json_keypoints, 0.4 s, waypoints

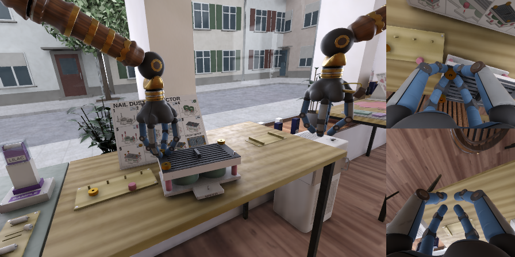R 314 -477 147, 0 0 -100, 94 33 0, 30, tips 0 -25 178, 25 0 179, 0 25 178, -25 0 179. L 579 30 112, 0 0 -100, 75 -66 0, 24, tips 0 22 178, 23 0 179, -1 -21 178, -21 1 178. Base. Camera 8 219 378, 83 -47 -31, -51 -86 -6
{"right": {"points": [313.6, -477.0, 267.0, 289.9, -485.3, 147.0, 337.3, -468.5, 147.0], "thumb": [0.0, -25.2, 178.5], "index": [25.0, 0.3, 178.8], "middle": [0.3, 24.7, 178.4], "ring": [-25.0, -0.4, 178.6]}, "left": {"points": [579.3, 29.3, 231.9, 595.8, 15.3, 111.8, 562.6, 44.3, 111.9], "thumb": [0.0, 22.5, 178.5], "index": [22.6, -0.5, 179.3], "middle": [-1.1, -21.2, 178.4], "ring": [-21.2, 1.4, 178.3]}, "base": [0.0, 0.0, 0.000]}

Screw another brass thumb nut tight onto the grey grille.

{"right": {"points": [313.5, -477.0, 267.0, 289.6, -485.4, 147.0, 337.4, -468.5, 147.0], "thumb": [0.0, -25.3, 178.5], "index": [25.4, 0.2, 179.0], "middle": [0.8, 24.4, 178.4], "ring": [-25.3, -0.3, 178.8]}, "left": {"points": [579.4, 30.1, 232.5, 604.2, 23.3, 112.5, 554.0, 36.8, 112.6], "thumb": [0.0, 27.6, 177.9], "index": [27.6, -0.7, 178.5], "middle": [-1.0, -26.8, 178.3], "ring": [-26.9, 1.2, 178.2]}}
